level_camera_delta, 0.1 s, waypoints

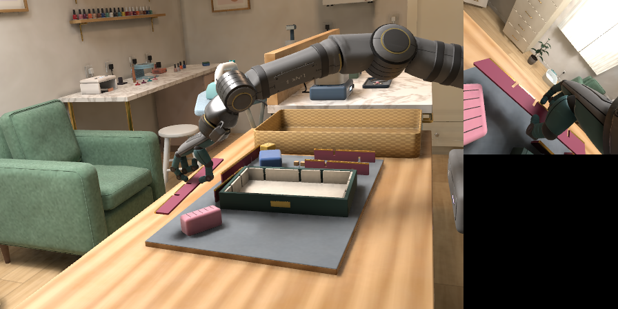R -106 334 930, 0 100 -1, -92 0 40, 15, tips 15 19 91, 15 57 91, 5 38 54. Base. Camera 409, -2 29 96, 100 8 0

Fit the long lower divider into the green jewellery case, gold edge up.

R563486518500500500485t500503498i501496498m500500500 B500500500
